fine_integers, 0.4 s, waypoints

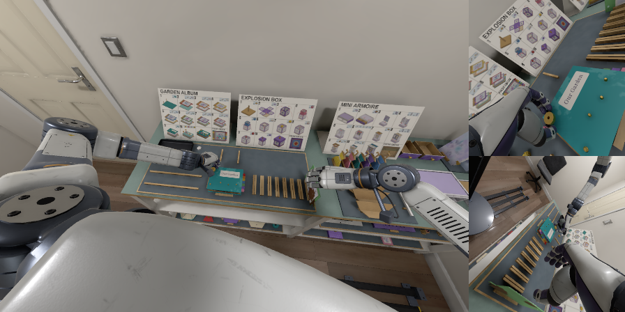R 468 -188 222, 35 7 -93, -25 97 -2, 60, tips 15 9 125, 21 84 125, 4 84 125, -12 85 122, -27 87 109. L 462 276 67, -1 0 -100, -96 26 1, 31, tips 15 -23 124, 24 -69 125, 6 -69 125, -10 -40 61, -22 -40 55. Base. Head 21 55. Camera 117 26 770, 54 20 -82, 36 -93 0
46816,-18844,22232,-3593,27522,315,5981,1508,930,12461,2093,8395,12549,390,8426,12549,-1246,8510,12187,-2743,8677,10945,46232,27612,6734,19003,-24911,-87,3100,1468,-2320,12405,2390,-6907,12510,631,-6934,12502,-1002,-4037,6053,-2161,-3976,5515,0,0,0,3644,9581

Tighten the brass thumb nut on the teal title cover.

46836,-18862,22223,-3594,27529,316,5934,1516,940,12463,2089,8415,12549,394,8446,12552,-1242,8537,12185,-2699,8691,10925,46373,27530,6741,28162,-13936,3,3151,1444,-2319,12368,2383,-6903,12507,631,-6907,12511,-1001,-4031,6550,-2170,-3986,5777,-8,-7,1,3633,9579
